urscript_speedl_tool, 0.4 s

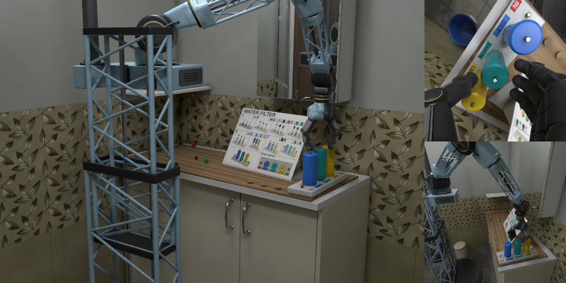R 444 443 2061, -1 100 0, -100 -1 6, 61, tips 0 -43 176, 30 40 178, 0 41 178, -30 40 178. Base. Camera 1493, 0 20 98, 100 0 0

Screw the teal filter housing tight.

speedl(in_tool([-0.001, -0.005, 0.037, 0.00, 0.00, 0.00]), a=5)
rq_move(193)
set_thumb([0.000, 0.003, 0.001])
set_index([0.000, -0.005, 0.000])
set_middle([0.000, -0.006, 0.001])
set_ring([0.000, -0.005, 0.000])
set_base([0.000, 0.000, 0.000])
